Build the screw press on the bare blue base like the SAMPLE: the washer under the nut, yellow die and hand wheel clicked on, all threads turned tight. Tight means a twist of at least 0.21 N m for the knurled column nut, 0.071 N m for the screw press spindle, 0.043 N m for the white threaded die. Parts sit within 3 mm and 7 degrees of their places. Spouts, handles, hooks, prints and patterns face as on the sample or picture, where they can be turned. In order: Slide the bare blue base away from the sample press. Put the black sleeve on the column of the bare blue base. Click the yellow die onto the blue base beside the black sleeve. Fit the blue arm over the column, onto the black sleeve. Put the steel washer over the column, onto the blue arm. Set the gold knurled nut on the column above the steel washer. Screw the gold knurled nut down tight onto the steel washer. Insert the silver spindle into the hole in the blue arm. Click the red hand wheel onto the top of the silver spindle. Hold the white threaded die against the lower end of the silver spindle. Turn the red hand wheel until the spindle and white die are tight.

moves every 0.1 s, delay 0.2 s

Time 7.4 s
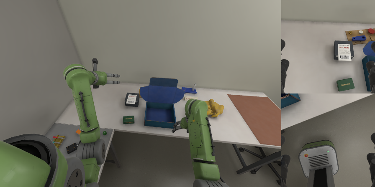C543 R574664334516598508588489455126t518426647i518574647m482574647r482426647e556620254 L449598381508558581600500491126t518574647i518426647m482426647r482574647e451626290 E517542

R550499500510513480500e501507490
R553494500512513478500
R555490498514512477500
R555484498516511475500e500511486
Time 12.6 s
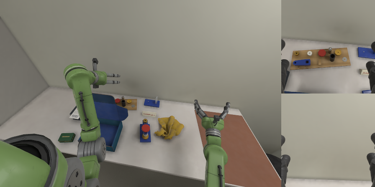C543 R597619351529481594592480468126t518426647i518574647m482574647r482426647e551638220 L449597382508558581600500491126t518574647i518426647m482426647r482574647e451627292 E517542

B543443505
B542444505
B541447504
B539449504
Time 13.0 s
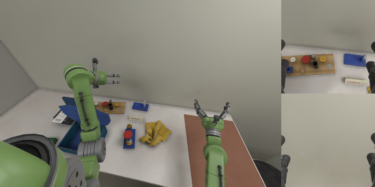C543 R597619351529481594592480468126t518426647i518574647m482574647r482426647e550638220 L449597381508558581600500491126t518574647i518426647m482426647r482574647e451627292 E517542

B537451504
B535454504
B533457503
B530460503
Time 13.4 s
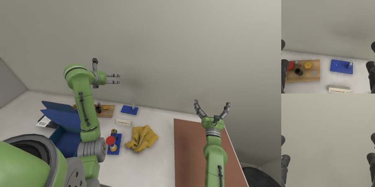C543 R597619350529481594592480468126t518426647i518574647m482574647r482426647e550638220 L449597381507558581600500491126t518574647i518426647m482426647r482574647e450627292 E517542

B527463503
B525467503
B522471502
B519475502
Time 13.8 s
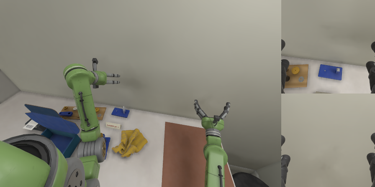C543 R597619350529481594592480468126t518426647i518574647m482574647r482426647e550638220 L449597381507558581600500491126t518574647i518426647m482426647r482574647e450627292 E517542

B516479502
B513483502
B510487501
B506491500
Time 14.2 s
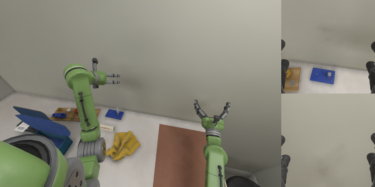C543 R596619350529481594592480468126t518426647i518574647m482574647r482426647e550638220 L449597381507558581600500491126t518574647i518426647m482426647r482574647e450627292 E517542

B503496500
hold
hold
hold
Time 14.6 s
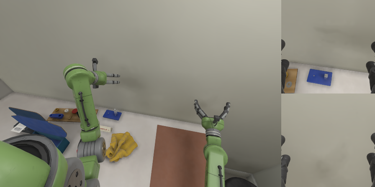C543 R596619350529481594592480468126t518426647i518574647m482574647r482426647e550638220 L449597381507558581600500491126t518574647i518426647m482426647r482574647e450627292 E517542

hold
hold
hold
hold
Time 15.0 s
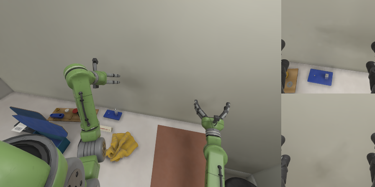C543 R597619351529481594592480468126t518426647i518574647m482574647r482426647e551638220 L450597382508558581600499491126t518574647i518426647m482426647r482574647e451627293 E517542

hold
hold
E504500
E524502
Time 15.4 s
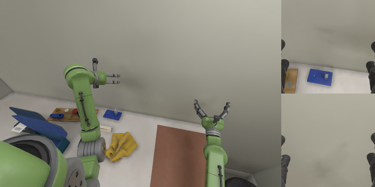C543 R597619351529481594592480468126t518426647i518574647m482574647r482426647e551638220 L449597382508558581600500491126t518574647i518426647m482426647r482574647e451627293 E517542

E556505
E588508
E606509
E605509
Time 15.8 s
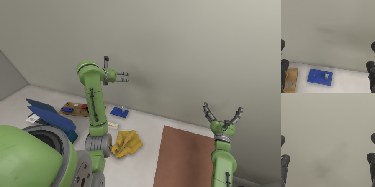C544 R618619331545481587585480451126t518426647i518574647m482574647r482426647e549637211 L479597389522558578596500473126t518574647i518426647m482426647r482574647e464627301 E527543

E583507
hold
hold
hold
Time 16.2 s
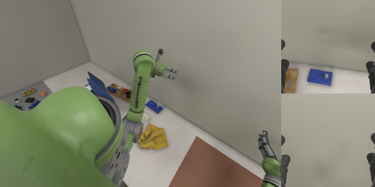C545 R648618280575481564561480423126t518426647i518574647m482574647r482426647e539636195 L541596385550558564579500439126t518574647i518426647m482426647r482574647e494626310 E549545

hold
hold
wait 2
R498499503500498500500t500504500i500496500m500496500r500504500 L499502499t500495500i500505500m500505500r500495500
R496498507500496501500t500510500i500490500m500490500r500510500 L500506499t500490500i500510500m500510500r500490500
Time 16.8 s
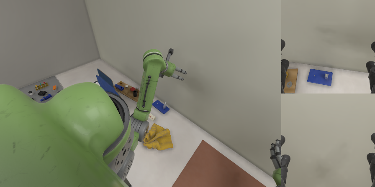C545 R650618276576481562559480422126t518426647i518574647m482574647r482426647e539636194 L545596384551558563578500437126t518574647i518426647m482426647r482574647e496626310 E551545

R493496514501492501500t500512500i500488500m500488500r500512500 L500512499499501501500t500488500i500512500m500512500r500488500
R490495520501488502500t500510500i500489500m500489500r500511500 L500516499t500490500i500511500m500511500r500489500
R487494524501485502500t500507500i500489500m500489500r500511500 L499521500499501501500t500493500i500511500m500511500r500489500
R485494526500483503500t500506500i500489500m500489500r500511500 L499525500499501501500t500495500i500511500m500511500r500489500
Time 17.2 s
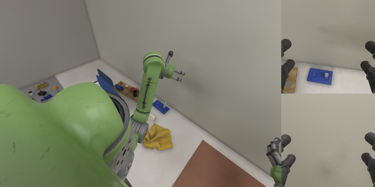C545 R647617283569482570567481428107t518438647i518561647m482561647r482439647e540636195 L545601385552559562577500436107t518561647i518439647m482439647r482561647e495629308 E551545

R483493526499482503500t500505500i500489500m500489500r500511500 L499528500499501501500t500495500i500511500m500511500r500489500
R481494525498481504500t500506500i500489500m500489500r500511500 L500529500499502501500t500494500i500511500m500511500r500489500
R481495520498482503500t500507500i500489500m500489500r500511500 L499529501498502501500t500493500i500511500m500511500r500489500
R483497516498483503500t500508500i500489500m500489500r500511500 L499529501498501501500t500492500i500511500m500511500r500489500
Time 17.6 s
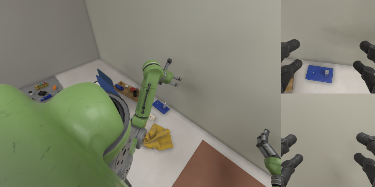C545 R639615295550486585584484448087t518446647i518548647m482548647r482451647e545635198 L545613385552561560576500435087t518554647i518452647m482452647r482548647e493634303 E551545

R482498515496483504500t500509500i500489500m500489500r500512500 L500529500499501502500t500491500i500512500m500512500r500488500
R481498513494482505500t500509500i500488500m500488500r500512500 L500529500499501502500t500491500i500512500m500512500r500488500
R482500509493482504500t500509500i500489500m500489500r500511500 L499529500499501501500t500491500i500511500m500511500r500489500
R484501505493484504500t500509500i500494500m500494500r500505500 L499529500499502501500t500491500i500505500m500505500r500495500
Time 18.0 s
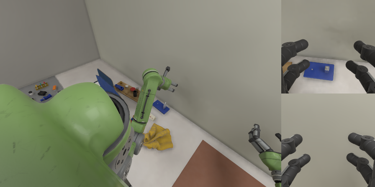C545 R631614302528493596595487471063t518456647i518535647m482535647r482465647e549632201 L545626386551564557575500433063t518544647i518465647m482465647r482535647e491639299 E551545

R487503500492486504500t500512500i500496500m500496500r500504500 L500529500498502502500t500488500i500504500m500504500r500496500
R490505496490487503500t500503500i500494499m500494499r500506499 L500529500t500497500i500506499m500506499r500494499
R494507491488487503500t500514496i500478493m500478493r500523493 L500529500499501501500t500486496i500523493m500523493r500477493e497510492
R497509484486488503500t500504500i500500499m500500499r500500499e517486505 L500528500499502501500t500496500i500500499m500500499r500500499e497509493
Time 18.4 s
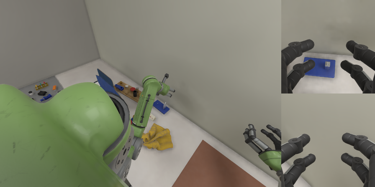C545 R625616303507506600599490494044t518468647i518528647m482528647r482472647e555629203 L545639386551566555573500432044t518532647i518472647m482472647r482528647e489642295 E551545

R503511476484490503500t500503500i500505501m500505501r500495501 L500528500499502501500t500497500i500494501m500494501r500506501e497507494
R509512469483493502500 L499528500499501501500i500488503m500488503r500512503e497505493
R515513462483496502500 L499529500499501502500e498505494
R519512458483499501500 L500527500499501502500e498504496
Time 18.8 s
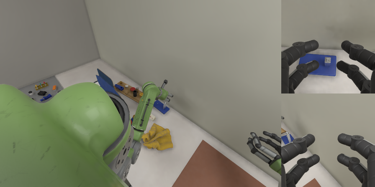C545 R626621294492527596599495510038t518472646i518526646m482526646r482474646e562623204 L545652386551568552571500430038t518528646i518474646m482474646r482526646e487646291 E551545

R523512454483502501500i500501500m500501500r500499500e517492496 L500525500499501501500e499504496
R525511452484504500500e516495495 L499522500499501501500e499503496
R524509454487505500500e513495494 L499518500499501501500e499503497
R522508456489506500500 L499514500e500502498
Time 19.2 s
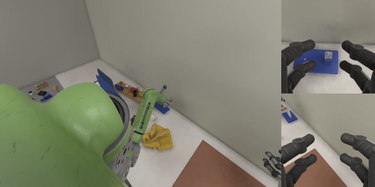C545 R635627275493549587600499508039t518472646i518528647m482528647r482472647e568619203 L545663387551570550570500429040t518528646i518472646m482472646r482528646e486647290 E551545

R522507453490507500500 L499510499e500502499
R522505449490509500500e511499490 L499506499e500500499
R521505448491510501500e509500489 L499502500500501500500e501500500
R519504449492510501500e507497489 Le501500501
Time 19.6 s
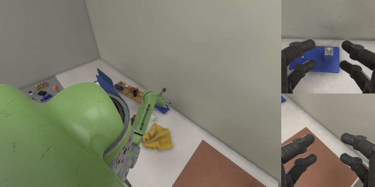C545 R646630254502561579600500498040t518472646i518528647m482528647r482472647e572618199 L545667387551571549570500428040t518528646i518472646m482472646r482528646e486648289 E551545

R516504449493510500500
R514504450494510500500 L500500499
R511503455496510500500
R508501463497509501500
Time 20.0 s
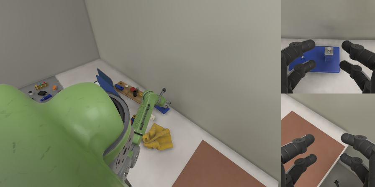C545 R654633233512569572599500483040t518472646i518528647m482528647r482472647e574616194 L545668387551571549569500428040t518528646i518472646m482472646r482528646e486648289 E551545

R505501472498506501500
R503500480499504500500
R501500490499503499500
hold
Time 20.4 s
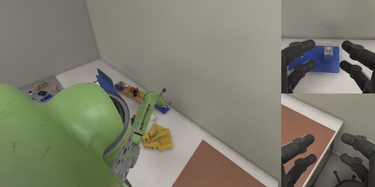C545 R657633220518571568596501474040t518472646i518528647m482528647r482472647e574615190 L545668387551571549569500428040t518528646i518472646m482472646r482528646e486648289 E551545

hold
hold
hold
hold
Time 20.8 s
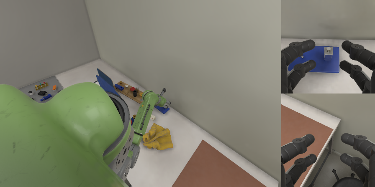C545 R657634219520571567596500472040t518472646i518528647m482528647r482472647e574616190 L545668387551571549569500428040t518528646i518472646m482472646r482528646e486648289 E551545

R498499499 L498499500
R498498499
hold
L499500500
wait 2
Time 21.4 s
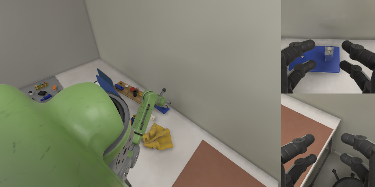C545 R657633219520571567596500472040t518472646i518528647m482528647r482472647e574615190 L545668387551571549569500428040t518528646i518472646m482472646r482528646e486648289 E551545

L502505502t500499500i500501500m500501500r500499500
L506512505t500491498i500513497m500513497r500487497
L509518507500501500500t500498500i500502500m500502500r500498500
L510522508500502500500t500496499i500505499m500505499r500495499
L508521507500502500500t500487496i500518494m500518494r500482494
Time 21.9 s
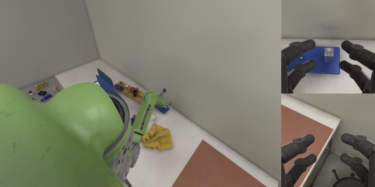C545 R657633219520571567596500472040t518472646i518528647m482528647r482472647e574615190 L547671389551571549569500428030t518523646i518478645m482478645r482522645e487648291 E551545

L505518505t500497501i500501501m500501501r500499501
L503516503t500490497i500515495m500515495r500485495
L501513501t500506503i500491504m500493503r500506503
L500507500r500506503
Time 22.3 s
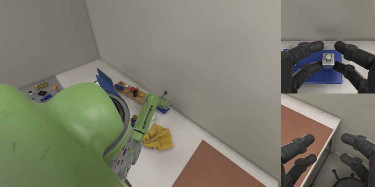C545 R657633219520571567596500472040t518472646i518528647m482528647r482472647e573615190 L551680392552571547567500426015t518517645i518486644m482484645r482516645e487648293 E551545

Lm500492503r500508503
Lm500496501r500504501
L499499500t500497500i500503500m500503500r500496500
Lt500495500i500506500m500506500r500493499
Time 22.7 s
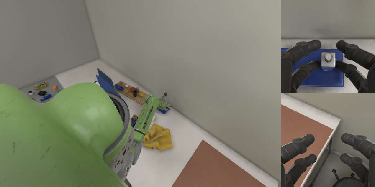C545 R657633219520571567596500472040t518472646i518528647m482528647r482472647e574615190 L551683392552571547568500426025t518521647i518480647m482479647r482521647e488648293 E551545

L499499500t500495500
Lt500495500i500505500m500505500r500494500
Lt500495500i500506500m500506500r500495500
Lt500495500m500506500r500500499
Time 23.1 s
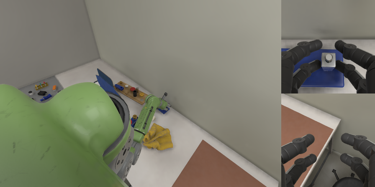C545 R657633219520571567596500472040t518472646i518528647m482528647r482472647e574615190 L551683392552571547568500426016t518516647i518485647m482483647r482516647e488648293 E551545

Lt500497499i500505498m500506498r500493498
Lt500488494i500518491m500520490r500479490
Lt500480488i500529481m500533480r500466481
Lt500480487i500529480m500536477r500462477
